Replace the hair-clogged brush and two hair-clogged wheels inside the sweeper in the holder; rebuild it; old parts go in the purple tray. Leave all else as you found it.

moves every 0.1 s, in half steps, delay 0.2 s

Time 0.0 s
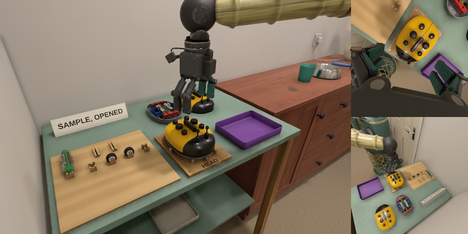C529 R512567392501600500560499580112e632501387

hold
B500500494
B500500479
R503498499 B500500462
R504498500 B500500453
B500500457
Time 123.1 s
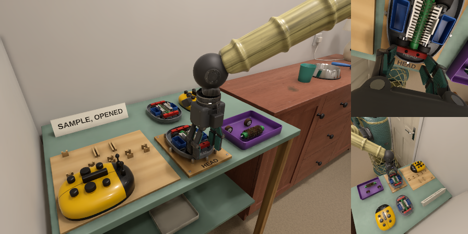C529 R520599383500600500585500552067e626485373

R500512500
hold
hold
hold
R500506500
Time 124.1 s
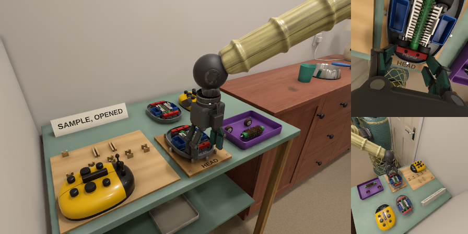C529 R520599383500600500585500552078e626485373

R498484499e507500499
R499468497e513496496
R494440495e514484485
R482418491500496500500e508478480
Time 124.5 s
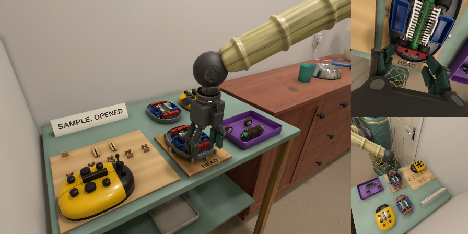C529 R520596383500600500585500552078e628484373

R464420482500480500500e489484486
R446438474500464500495e468492497
R427464467501450498500e443502507
R413484460501440498494e424510513
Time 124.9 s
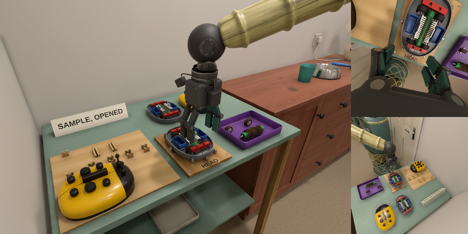C529 R512579380500600500577500564077e626481370

R405494453500436500500e414516514
R402498454499436502497e410518512
R400502453499436502500e408520509
R400502453502438501497e407524506
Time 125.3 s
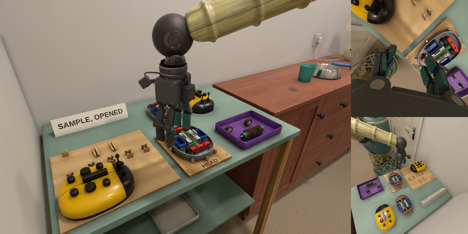C529 R492577370501600500538500592068e607484372

R400502453502438501500
R400500453499436502497
R400500453499436502500e407532497
R402502454501438503500e408536495
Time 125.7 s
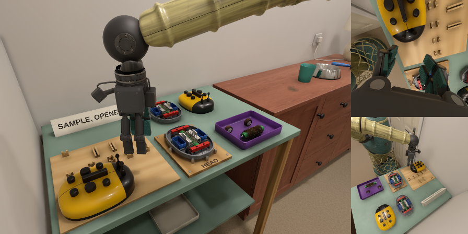C529 R470577360501600500491500600062e586489372

R411508459501444503500e417534491
R429512468500454500500e430530491
R460516482499474502500
R488516494
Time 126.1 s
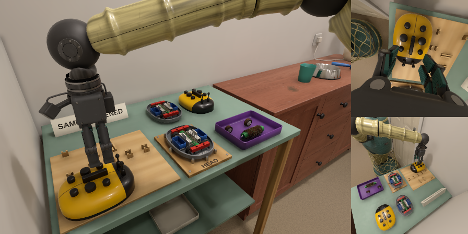C529 R450578352501600500450501587062e567496371

R502510501
hold
hold
hold
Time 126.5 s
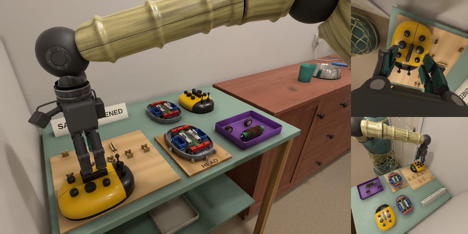C529 R449581351500600500447500585062e565497371

hold
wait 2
R500512500501500498482
R500524500501500498462
R500532500
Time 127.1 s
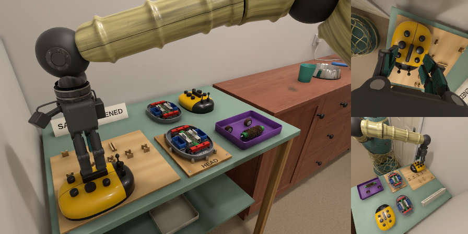C529 R449581351500600500448500585062e565498371

R500532500
R500532500e495516509
R500530500
R500518500
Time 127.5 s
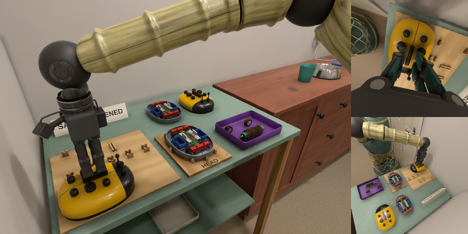C529 R449588351501600500448500585024e564500372

hold
R501500498500500500476
hold
hold
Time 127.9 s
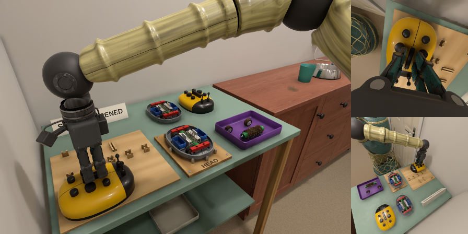C529 R449591351501600500448500585024e563501373

hold
hold
hold
R500488500
R500472500
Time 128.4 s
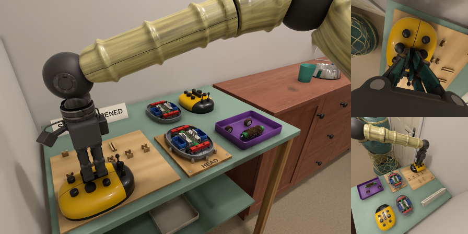C529 R449591351501600500448500585011e563501373

R500444500
R504424502500502500500e519474489
R521428515502514501500e536472496
R543450534500530500500e552472504
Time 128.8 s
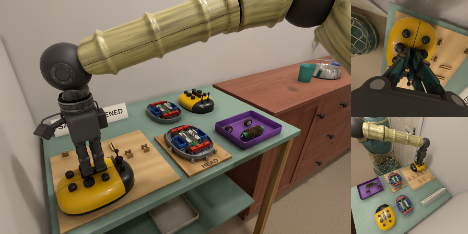C529 R449582351500600500448500585011e566497371

R560472549498544499500e565474509
R570488556500552500500e571476511
R574494558500556500500e576478510
R576496562500558500500e575480507
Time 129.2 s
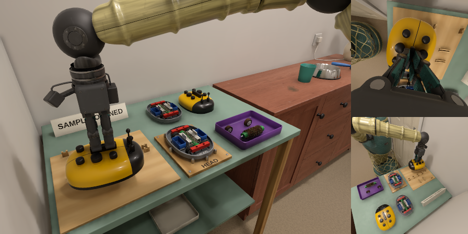C529 R459573360500600500472500596011e580491372

R578498563501558498500e573482506
R578498563499558497500e574482504
R576496562498558499500e572484501
R576496562500558500500e571486498
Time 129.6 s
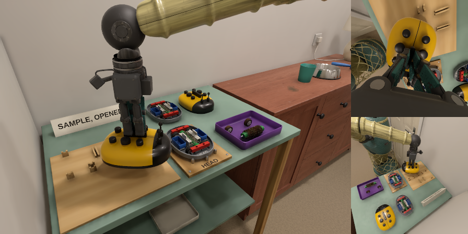C529 R477572373500600500516500599011e597487374

R576496562501558498500e569488497
R576498562501558498500e565490495
R571500559501556498500e560490493
R566504554500554500500e553490493
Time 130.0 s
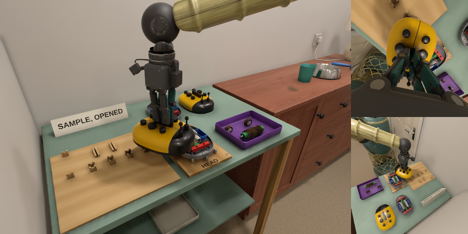C529 R494572387500600500558500582011e613485374

R554518544500542500500e539498498
R542536533501528498500e525506504
R522546518501514498500e507510508
R504544505e495510511
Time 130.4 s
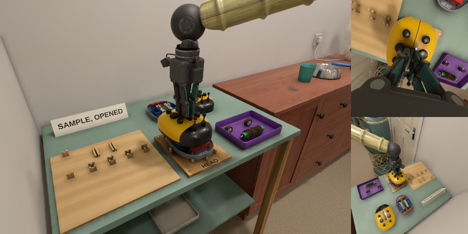C529 R508575398500600500583501555011e622485373

R499534497
R498524499
hold
R498502499
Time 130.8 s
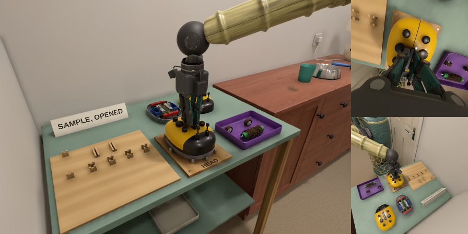C529 R510584400500600500585500552011e621486375

hold
hold
hold
R500506500
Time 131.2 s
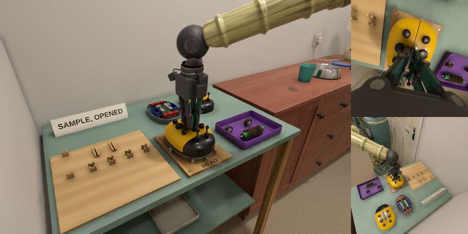C529 R510585400500600500585500552011e621486375

R500512500
R500518500
R500524500
R500530500
R500536500
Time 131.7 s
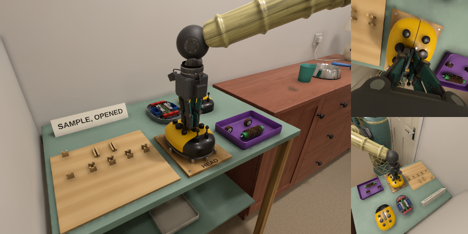C529 R510585400500600500585500552011e620486375

hold
R500536500
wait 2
R500518500
R500502500e505504503
